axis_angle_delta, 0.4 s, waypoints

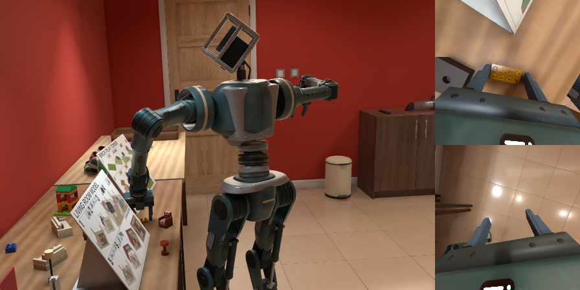R 407 -663 276, 35 0 -94, -1 -100 -1, 76. L 137 436 15, 30 -10 -95, -32 -95 0, 71. Base. Camera -1413 1050 672, 82 -53 -22, -55 -84 -4

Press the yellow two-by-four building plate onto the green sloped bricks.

right position: 0.0 0.0 0.0
left position: 0.1 0.1 -0.1; rotation: 0.81 -0.59 0.05 0.4; gripper: 5.3
base: 0.0 0.0 0.0
